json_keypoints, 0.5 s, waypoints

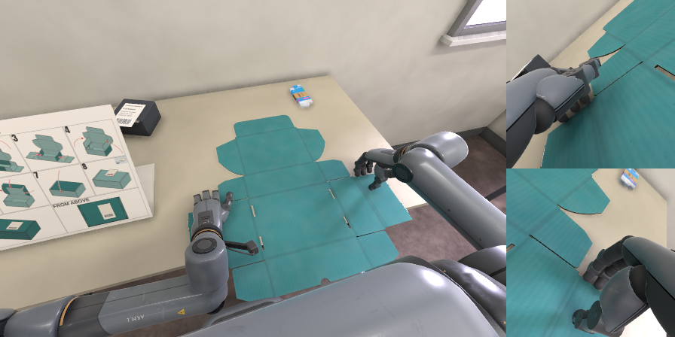R 375 -451 820, -12 1 -99, 99 -3 -12, 40, tips 17 19 123, 26 75 125, 6 75 125, -15 76 121. L 392 7 792, 27 -1 -96, -96 4 -27, 0, tips 66 -95 79, 27 -81 105, 6 -85 111, -16 -79 106. Base. Head -17 53. Camera 120 -20 1365, 57 -17 -80, -28 -96 0
{"right": {"points": [389.0, -452.2, 939.0, 345.3, -449.6, 823.4, 404.4, -451.4, 816.4], "thumb": [16.9, 18.9, 123.3], "index": [26.1, 75.1, 125.3], "middle": [5.6, 74.7, 124.6], "ring": [-15.2, 75.7, 121.2]}, "left": {"points": [359.2, 8.1, 907.6, 382.4, 7.4, 789.5, 401.6, 6.5, 794.9], "thumb": [66.4, -95.2, 79.3], "index": [27.2, -81.1, 104.9], "middle": [5.6, -84.7, 110.9], "ring": [-15.8, -78.7, 105.8]}, "base": [0.0, 0.0, 0.000], "head": [-0.289, 0.932]}

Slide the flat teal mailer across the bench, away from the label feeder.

{"right": {"points": [388.6, -451.6, 950.8, 343.2, -449.0, 835.8, 402.6, -450.8, 828.0], "thumb": [17.0, 18.7, 123.3], "index": [26.1, 73.2, 124.3], "middle": [5.6, 74.9, 124.6], "ring": [-15.4, 75.5, 121.2]}, "left": {"points": [360.3, 8.1, 919.9, 382.4, 7.4, 801.5, 401.7, 6.5, 806.8], "thumb": [66.7, -95.6, 78.6], "index": [27.5, -81.0, 105.0], "middle": [5.6, -82.0, 111.6], "ring": [-15.8, -78.6, 105.9]}}
